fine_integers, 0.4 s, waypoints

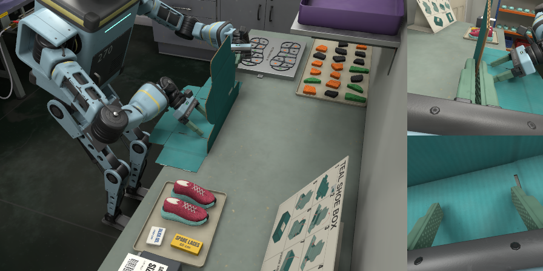R 512 -44 818, 77 5 -64, 7 -100 0, 91. L 546 194 961, 22 -97 -5, -97 -21 -9, 3. Base. Camera 999 -1089 1751, -32 69 -65, 91 40 -3
51168,-4406,81798,-28137,-928,-13278,9095,54552,19440,96109,13747,-12028,14036,298,0,0,0

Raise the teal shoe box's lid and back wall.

51021,-4616,80567,-28350,-911,-12837,9095,60866,19655,95678,14785,-7800,12182,413,7,6,1
